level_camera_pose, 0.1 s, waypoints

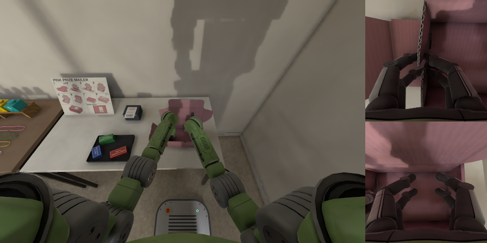R 64 718 501, 3 85 53, 100 -2 -2, 40, tips 18 -28 146, 18 28 147, -18 28 147, -18 -28 147. L -104 768 470, -13 98 18, 99 13 -1, 0, tips 18 0 143, 18 -15 143, -18 -8 141, -18 6 141. Base. Head 0 52. Camera 795, 0 79 62, 100 0 0
R516679375503585553600498498040t500500500i500500500m500500500r500500500 L474692367487598518599513499000t500500500i500500500m500500500r500500500 B500500500 E500500

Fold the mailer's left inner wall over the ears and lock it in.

R516688376503582557600498498039 L474695367487598516599513499000t500496498i500511496m500511495r500492496
